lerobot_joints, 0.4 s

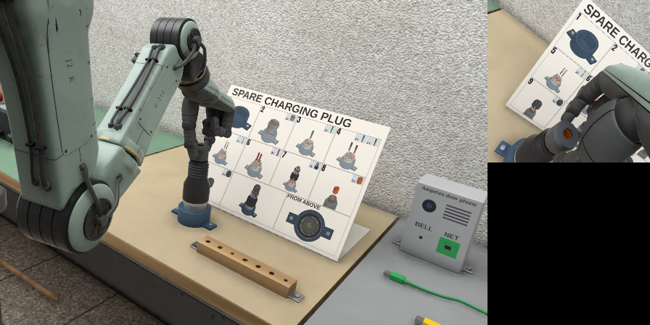R joints -5 1 133 -9 -98 10, 521 24 175, 0 0 -100, 99 -16 0, 24, tips 14 26 149, 26 84 151, 8 54 84, -13 51 74. Torso joints 687. Camera -284 -412 504, 86 36 -36, 42 -90 12
{"j1.pos": -4.6, "j2.pos": 1.0, "j3.pos": 132.9, "j4.pos": -8.6, "j5.pos": -97.6, "j6.pos": 9.9, "grip.pos": 21, "thumb_x.pos": 14.4, "thumb_y.pos": 25.5, "thumb_z.pos": 148.8, "index_x.pos": 26.1, "index_y.pos": 83.7, "index_z.pos": 150.7, "middle_x.pos": 8.3, "middle_y.pos": 53.8, "middle_z.pos": 84.1, "ring_x.pos": -13.3, "ring_y.pos": 50.7, "ring_z.pos": 74.0, "t1.pos": 687.5}

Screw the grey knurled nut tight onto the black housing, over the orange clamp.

{"j1.pos": -4.6, "j2.pos": 1.0, "j3.pos": 132.9, "j4.pos": -8.6, "j5.pos": -97.6, "j6.pos": 10.0, "grip.pos": 4, "thumb_x.pos": 0.3, "thumb_y.pos": 40.0, "thumb_z.pos": 148.8, "index_x.pos": 39.2, "index_y.pos": 70.0, "index_z.pos": 149.6, "middle_x.pos": 8.2, "middle_y.pos": 53.8, "middle_z.pos": 83.4, "ring_x.pos": -13.3, "ring_y.pos": 50.6, "ring_z.pos": 73.3, "t1.pos": 687.5}
